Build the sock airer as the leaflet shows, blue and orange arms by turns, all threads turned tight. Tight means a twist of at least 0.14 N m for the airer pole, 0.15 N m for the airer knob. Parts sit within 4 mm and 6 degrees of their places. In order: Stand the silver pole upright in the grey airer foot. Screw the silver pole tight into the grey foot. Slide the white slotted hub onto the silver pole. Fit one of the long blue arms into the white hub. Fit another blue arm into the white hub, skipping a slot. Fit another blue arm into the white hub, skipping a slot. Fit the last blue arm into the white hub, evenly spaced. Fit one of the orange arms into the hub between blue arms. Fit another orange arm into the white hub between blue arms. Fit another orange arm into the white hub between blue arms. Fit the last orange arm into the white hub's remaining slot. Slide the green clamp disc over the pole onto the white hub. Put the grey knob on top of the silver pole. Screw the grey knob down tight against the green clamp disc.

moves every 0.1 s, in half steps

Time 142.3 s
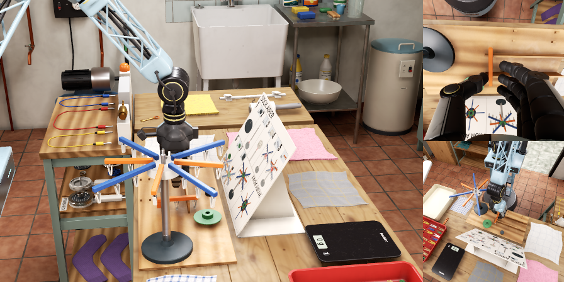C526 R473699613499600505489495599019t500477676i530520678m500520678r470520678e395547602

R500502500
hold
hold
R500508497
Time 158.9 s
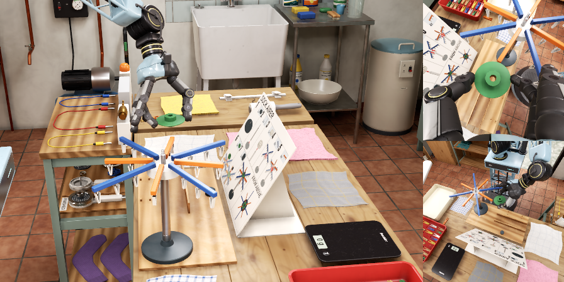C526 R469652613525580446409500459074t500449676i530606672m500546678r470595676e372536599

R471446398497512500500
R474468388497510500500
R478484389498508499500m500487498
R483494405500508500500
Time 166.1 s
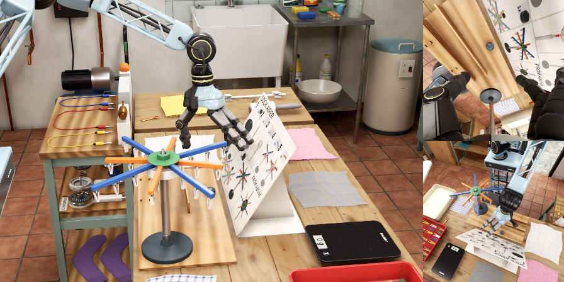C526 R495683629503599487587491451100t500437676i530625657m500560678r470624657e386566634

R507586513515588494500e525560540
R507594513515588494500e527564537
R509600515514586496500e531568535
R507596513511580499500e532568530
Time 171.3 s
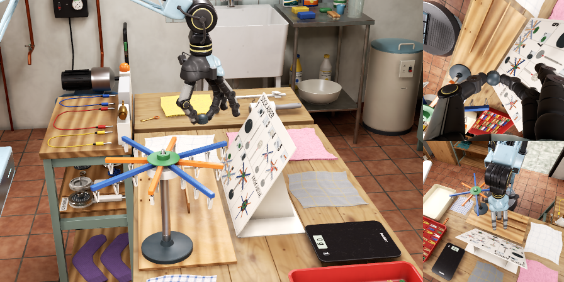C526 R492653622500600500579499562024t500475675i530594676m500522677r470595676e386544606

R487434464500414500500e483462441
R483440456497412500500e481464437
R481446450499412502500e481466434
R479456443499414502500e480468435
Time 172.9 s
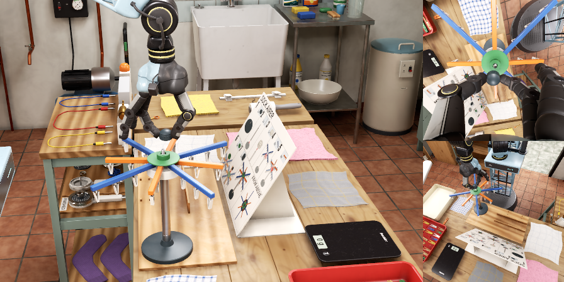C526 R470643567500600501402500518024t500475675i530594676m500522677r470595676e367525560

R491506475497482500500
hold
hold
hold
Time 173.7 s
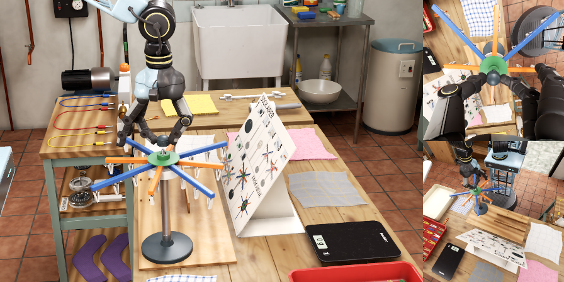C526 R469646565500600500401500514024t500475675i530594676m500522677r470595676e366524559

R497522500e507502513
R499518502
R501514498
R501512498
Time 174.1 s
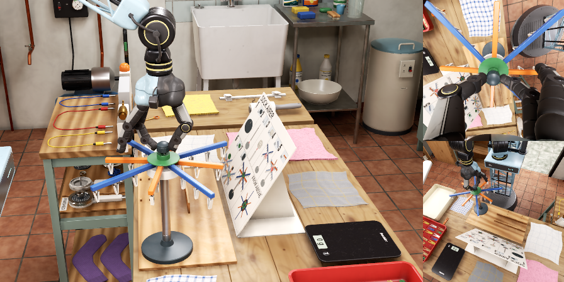C526 R469650565500600500401500514024t500475675i530594676m500522677r470595676e368525561

R499508502
R499504502
R500502500
hold
hold
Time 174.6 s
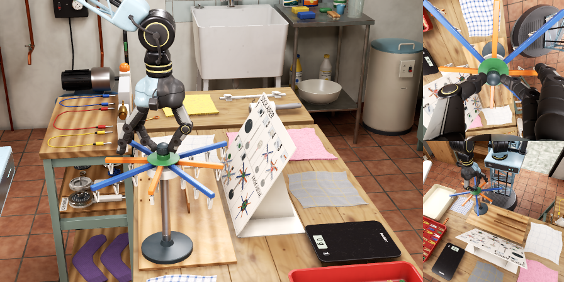C526 R469651565500600500401500514024t500475675i530594676m500522677r470595676e368525561

R500502500500522500500
R500502500500548500500
R499502502500568500500
R500502503500578500500
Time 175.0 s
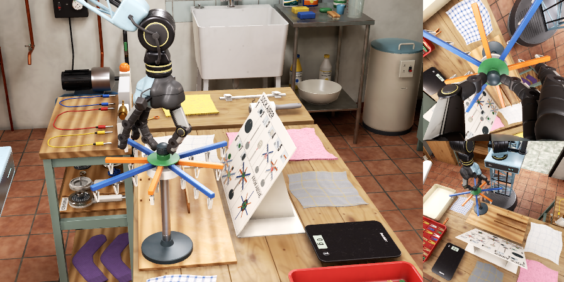C526 R468651565500600500413500549024t500475675i530594676m500522677r470595676e368525562

R502502501500584500500
R502502501500586500500
R502502501500584500500
R502502501500584500500
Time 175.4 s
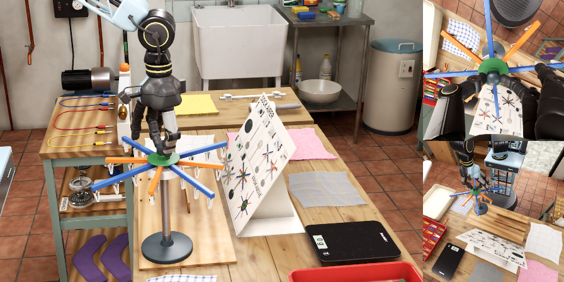C526 R468651565500600500458500591024t500475675i530594676m500522677r470595676e368525563

R502502501500584500500
R502502501500584500500e500504516
R504502501500586500500
R503502502500588500500
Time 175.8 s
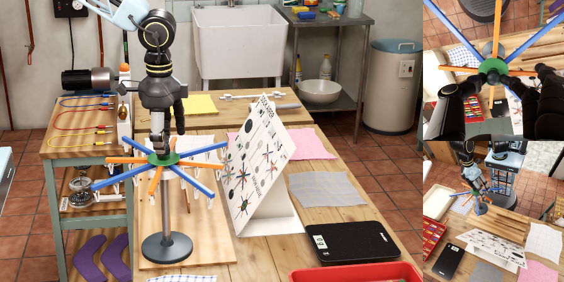C526 R469651566500600500519500598024t500475675i530594676m500522677r470595676e368526566

R503502500500588500500
R503502500501588498500
R504502501501586498500
R504500498500586500500e502502520
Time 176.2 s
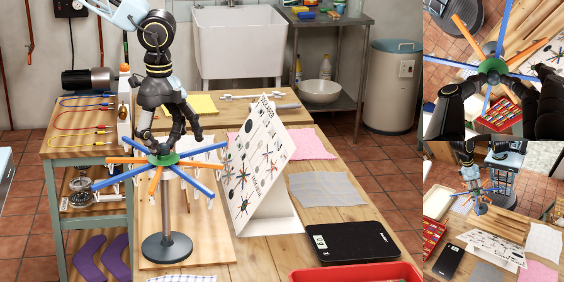C526 R469651566500600500574500567024t500475675i530594676m500522677r470595676e368526567

R504502498500588500500
R503502500500588500500
R504500498500588500500
R504502498500588500500
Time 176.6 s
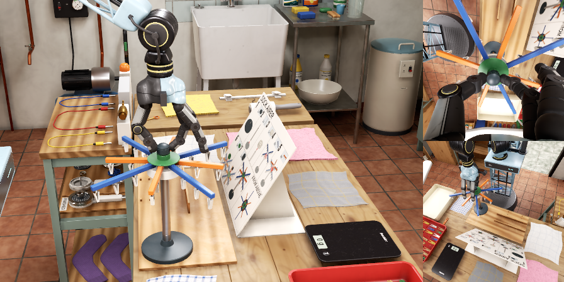C526 R469651566500600500600500508024t500475675i530594676m500522677r470595676e368526571

R502500497500588500500e499504524
R502500497501590498500
R504502498498592499500
R502500497498592499500
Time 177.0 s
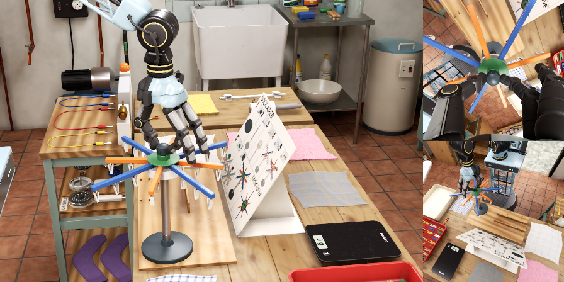C526 R469651566500600500584500445024t500475675i530594676m500522677r470595676e368527576

R502500497500594500500e500510536
R501500496501596498500
R501500498500598500500
R500500497500600500500e503518558
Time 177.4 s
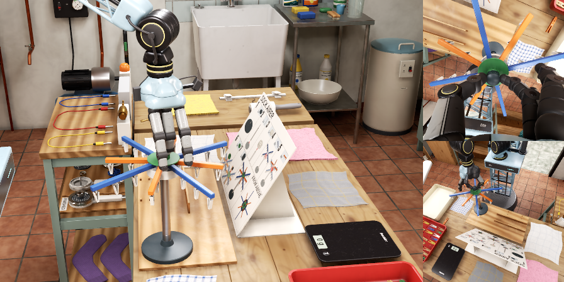C526 R469651565500600500527501404024t500475675i530594676m500522677r470595676e368529584

R501500498500600500500
R500500497498602499500
R500500497500604500500e506534583
R498500499500606500500
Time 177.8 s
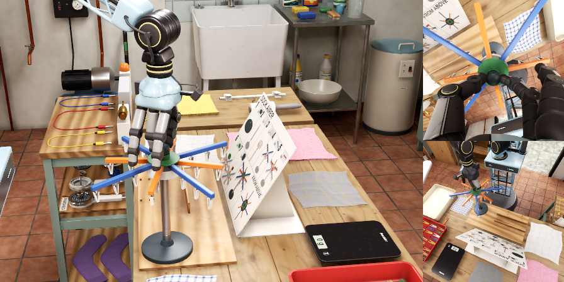C526 R469651565500600500452500412024t500475675i530594676m500522677r470595676e369535599

R500500500500606500500
R498500499500606500500
R500500500500604500500
R500500500500602500500
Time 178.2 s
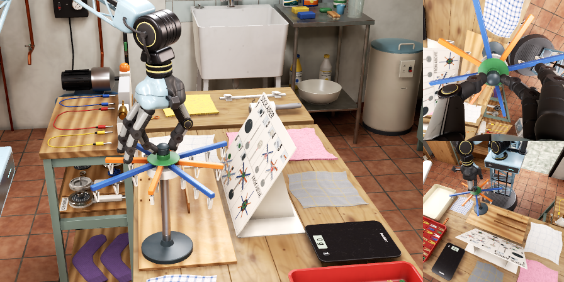C526 R469651565500600500404500472024t500475675i530594676m500522677r470595676e372546618

R500500500500600500500
R500502500500598500500
R502502501500590500500
R502500501500574500500
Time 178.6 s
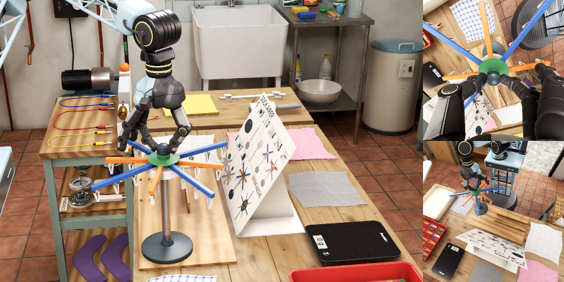C526 R468651565500600500409500541024t500475675i530594676m500522677r470595676e377560633

R500500500500550500500
R500502500500522500500
hold
hold
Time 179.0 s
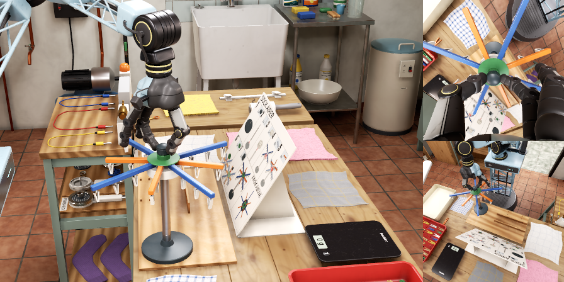C526 R468651565500600500416500555024t500475675i530594676m500522677r470595676e379565637

Rt500510497m500484495e507512508
R503500500500500500500t500501500m500498500e510522516
Rt500499500m500501500e512524517
R500502500500494500500e509520512
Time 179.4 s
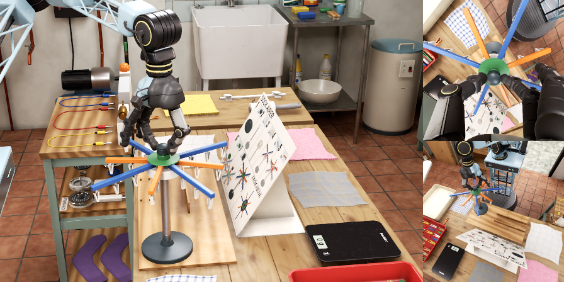C526 R469651565500600500417500555028t500474676i530594676m500525678r470595676e380569639

R500502500500476500500t500499499m500500499e498498499
R499500502500454500500t500499500
R498498499500430500500t500496500m500502500
R498500499500412500500t500496500m500503500
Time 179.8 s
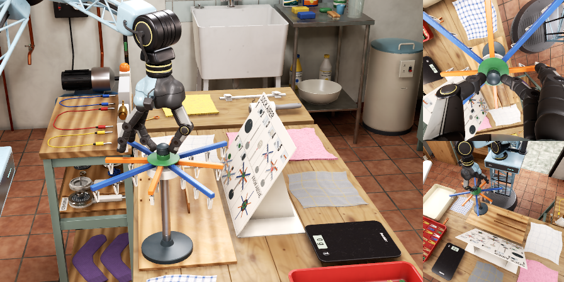C526 R468651565500600500402500518031t500472675i530594676m500526678r470595676e378564636

R498500499500404500500m500502500
R498498499500400500500t500499500i500513494m500502500r500512494
R500498500500398500500i500517491r500517491
R500498500499396502500i500520487m500501500r500517491
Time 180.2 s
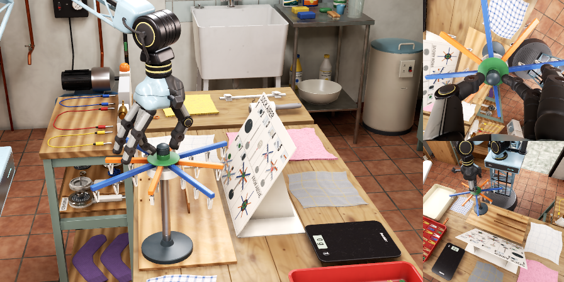C526 R468651565500600500416500445035t500469675i530607670m500528678r470607670e373549621

R501500498499394502500t500500501i500518487m500501500r500516489
R501500498500394500500i500514489r500514489
R501498498500396500500t500499500r500511491e484452416
R500498500500396500500i500504496
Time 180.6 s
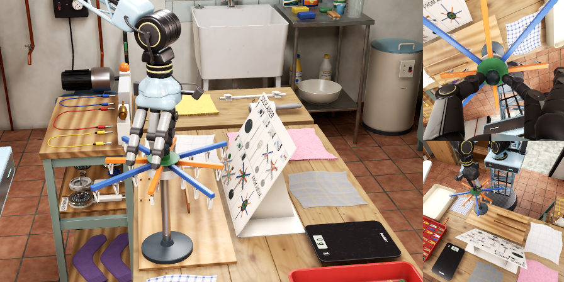C526 R469651565499600500480500402036t500469676i530623658m500529678r470622659e369537603

R500500503500396500500i500502498
R501500498501398498500i500502499e494468427
R501500498500400500500r500501499
R499500502500404500500
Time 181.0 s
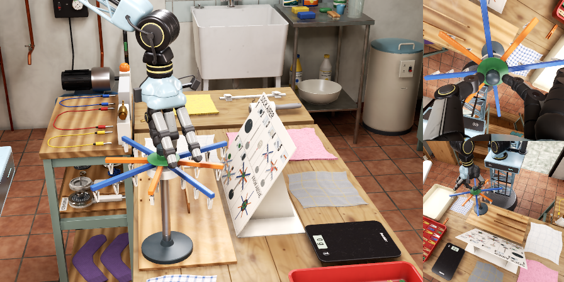C526 R469651565500600500554500416037t500469676i530625656m500529678r470624657e368530587

R500500500500406500500
R498498499500406500500
R502500501500408500500e500494467
R500500503500410500500
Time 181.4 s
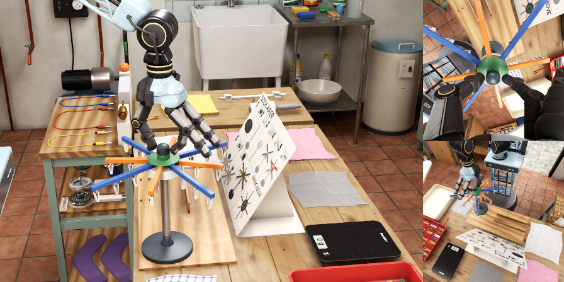C526 R469651565500600500595500470037t500469676i530625657m500529678r470625657e368527577

R500500500500412500500
R498500499500412500500
R500500500500412500500
R500500503500414500500e501498488
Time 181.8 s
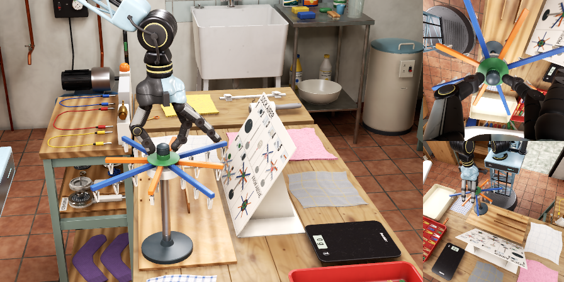C526 R469651566500600500593500535037t500469676i530625657m500529678r470625657e368526571

R500500500500416500500
R499502502500416500500
R498500499500426500500
R498500499499440502500
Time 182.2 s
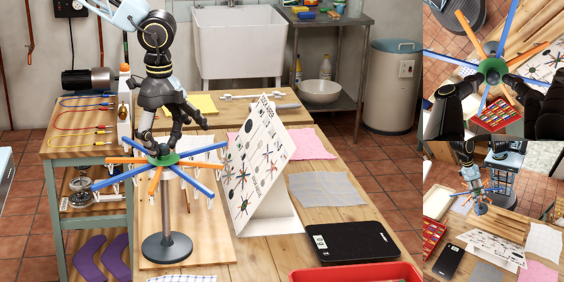C526 R469651565500600500559500581037t500469676i530625657m500529678r470625657e368526568

R500500500499464502500
hold
hold
R498498499
R498500499t500504500m500496500
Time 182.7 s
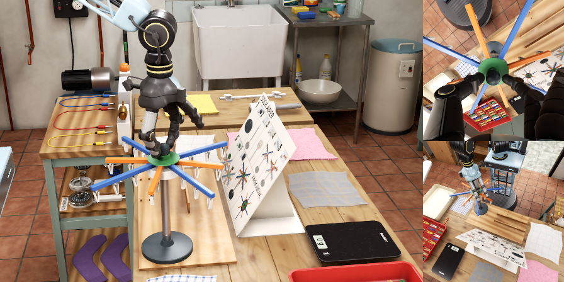C526 R469651566500600500550500587037t500469676i530625657m500529678r470625657e368526568

Rt500507500m500492500
Rt500510500m500490500
Rt500502500m500497499r500499501
Rt500504498i500497503m500491496r500496504
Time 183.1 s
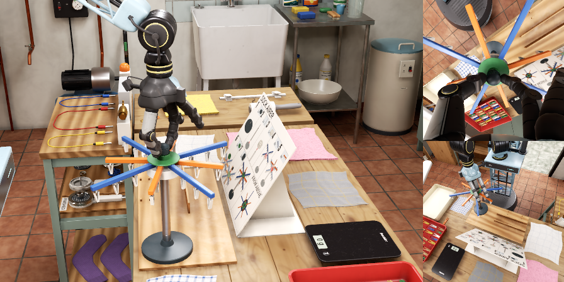C526 R469651565500600500550500587027t500474676i530625657m500524679r470624657e368526567

Rt500509496i500493506m500484493r500493506
R500500500500502500500t500512496i500491507m500481493r500493506
R500498497501520498500t500513496i500492506m500481493r500492506
R500498497503544500500t500512496i500492506r500492506
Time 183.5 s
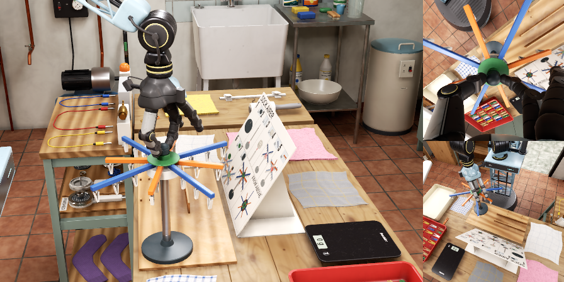C526 R469651565500600500555500584025t500474675i530616664m500523677r470617663e368526567

R501498498502566501500i500492505r500492506
R501498498500578500500i500492505r500492505
R500498500500584500500i500492505r500492505
R500498497500588500500i500492505r500492505
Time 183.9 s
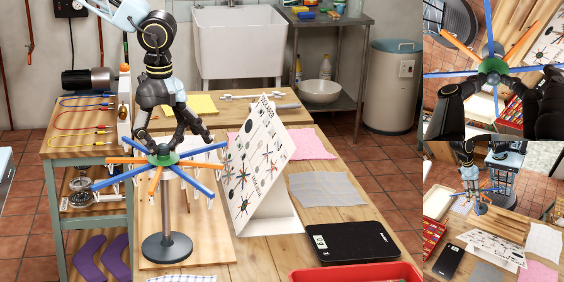C526 R469651565500600501590500543025t500475675i530607670m500523677r470607670e368526569

R501498498500588500500i500492505r500492505
R500498497500588500500i500492504r500493504
R500498497500588500500e499504524
R501498498500590500500
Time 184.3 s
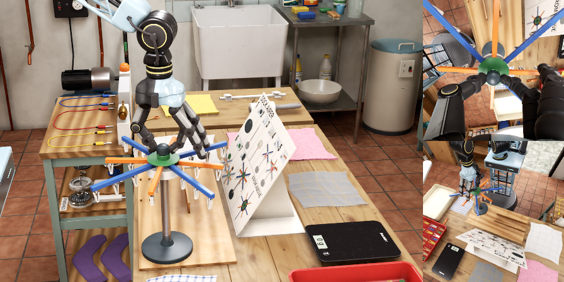C526 R469651565500600500598500478025t500474675i530598675m500523677r470599675e368527573

R500498500500588500500i500497501r500498501
R500498497500588500500
R500498497500590500500e498508534
R498498499500592500500
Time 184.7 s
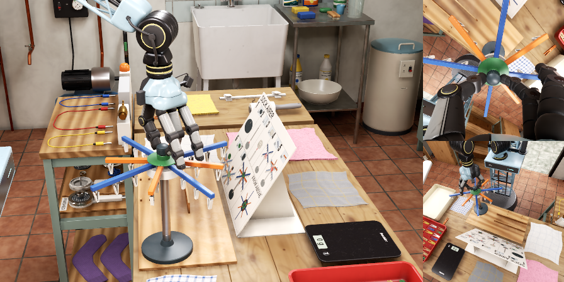C526 R469652565500600500563500422025t500474675i530595676m500523677r470598675e368528579

R498498499500594500500
R500498497500596500500e499516553
R498498499500598500500
R498498499500600500500
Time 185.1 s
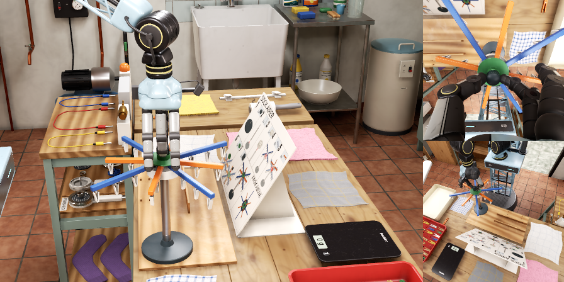C526 R469652565500600500496500400025t500474675i530595676m500522677r470598676e368531590

R498498499500602500500e505534581
R498498499500604500500
R499498502500606500500
R498498499500606500500
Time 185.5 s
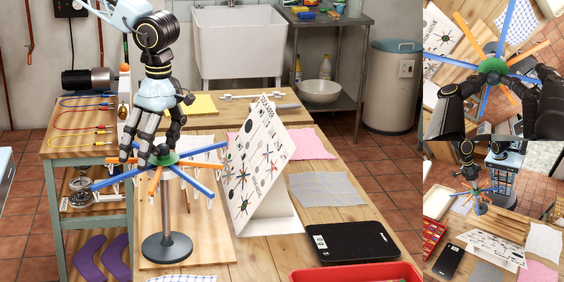C526 R468652565500600500427500432025t500474675i530595676m500522677r470598676e370540608

R500498500502604501500
R500498500502602501500
R498498499500600500500
R500498500500600500500
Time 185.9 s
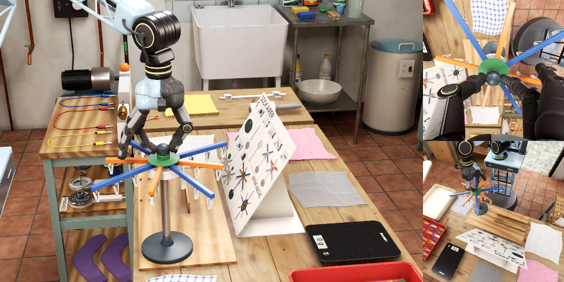C526 R468652565500600501400500503025t500474675i530595676m500522677r470598676e374553625

R500498500500590500500
R501498498502572501500e523554549
R498498499500546500500
hold
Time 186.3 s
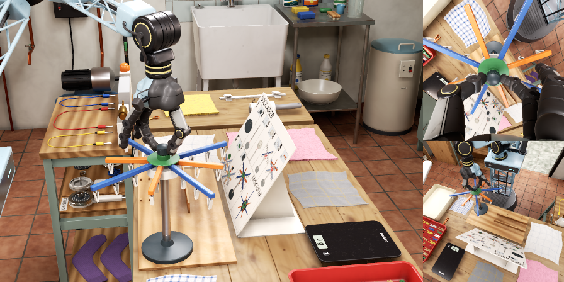C526 R468652565500600500416500554025t500474675i530595676m500522677r470598676e378564636

hold
R501498498502500501500
hold
hold
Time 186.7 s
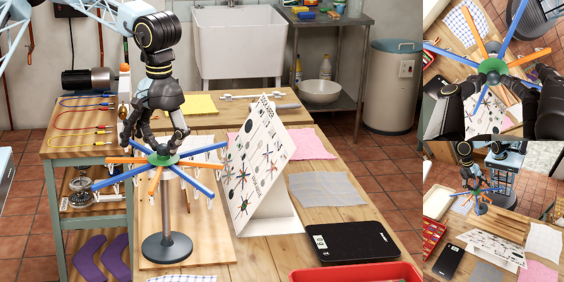C526 R468652565500600501417499555025t500474675i530595676m500522677r470598676e379565636

Rt500507498m500491497e501510508
Rt500499500m500499500e505520517
Rm500501500e508524519
R498498499500496500500t500499500e506518515
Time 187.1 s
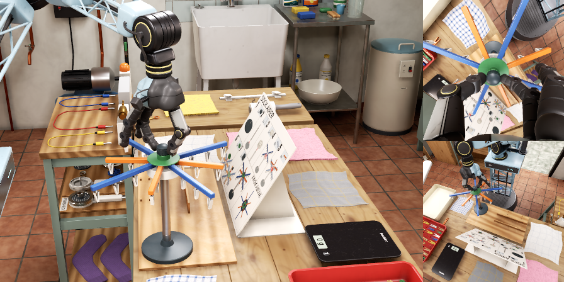C526 R468651565500600501417500555028t500473676i530595676m500524678r470598676e380568639

R498500499500478500500t500499500m500500499e498498499
R500500500500456500500t500499500m500501500
R498498499500430500500t500497500m500502500
R498498499500412500500m500502500
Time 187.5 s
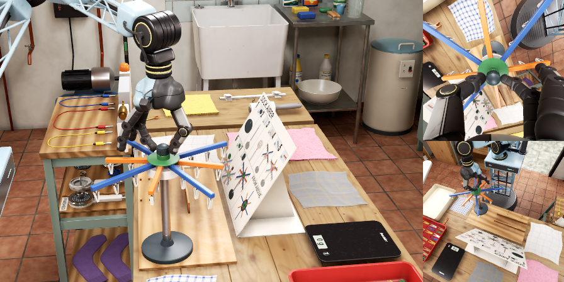C526 R468651565500600501404500527030t500471676i530595676m500525677r470598676e378563635

R500498497500404500500t500498500i500502499m500502500r500502499
R501498498498400499500i500515492m500502500r500514492
R500500500498398499500i500517491m500502500r500520487
R500500500500396500500i500516490r500519487
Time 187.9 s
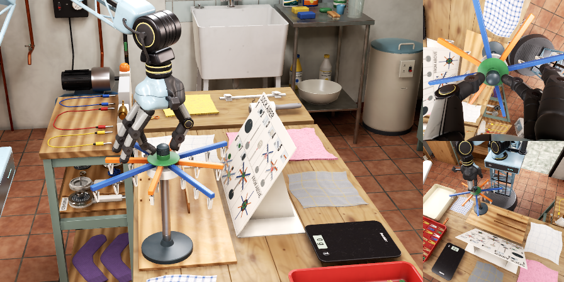C526 R468651565500600500411500454034t500469676i530606671m500527677r470608670e373549620

R501498498500396500500i500515489r500513490
R501498498500396500500i500513490r500509493
R500498500498396499500i500509493r500506495
R500500500498394499500i500506496
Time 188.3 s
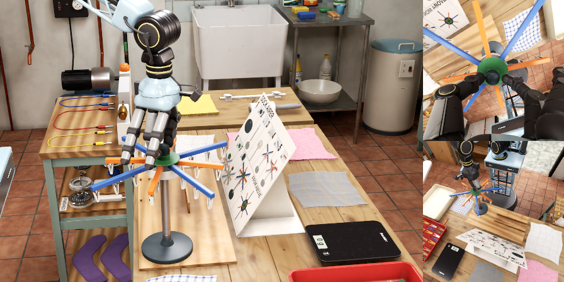C526 R469651565500600500470500405035t500469676i530622659m500528677r470624658e369537602

R500500500500396500500r500501499e492464423
R500500500500398500500r500503497
R502500501500402500500
R500498500500404500500e498482445
